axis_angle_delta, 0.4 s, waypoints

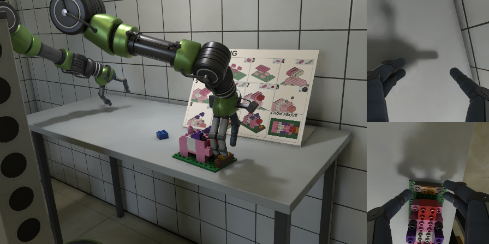R 264 -492 800, -2 -1 -100, -100 -10 2, 56, tips 0 -37 145, 12 36 147, -12 36 147. L 516 221 802, 50 0 -87, 75 -50 43, 80, tips 0 49 145, 12 -47 146, -12 -48 147. Base. Camera -439 -920 1138, 74 60 -31, 61 -79 -6

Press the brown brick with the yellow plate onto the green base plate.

right position: -0.2 -2.6 7.3; rotation: -0.32 0.41 -0.85 0.1; gripper: 8.0; thumb: 0.0 -1.2 0.0; index: 0.0 1.2 0.0; middle: 0.0 1.3 0.0
left position: 0.0 0.0 0.0; rotation: -0.67 0.74 -0.09 0.1; gripper: 8.1; thumb: 0.0 0.0 0.0; index: 0.0 0.0 0.0; middle: 0.0 0.0 0.0
base: 0.0 0.0 0.0
